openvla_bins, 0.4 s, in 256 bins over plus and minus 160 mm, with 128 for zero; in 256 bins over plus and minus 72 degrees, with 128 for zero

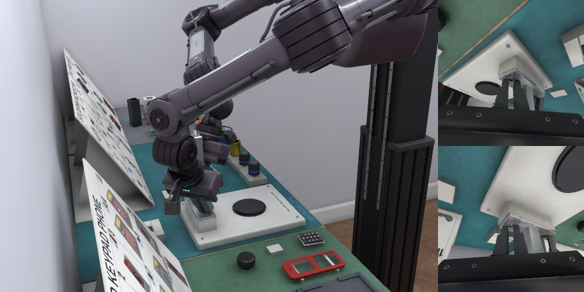R -59 103 1100, -25 97 -3, 82 20 -55, 8. L -30 133 1028, 25 60 76, -91 -12 39, 8. Base. Camera 595, -4 -92 -39

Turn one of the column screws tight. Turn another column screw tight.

128 127 129 130 173 148 0 128 128 127 130 174 147 0 128 128 128
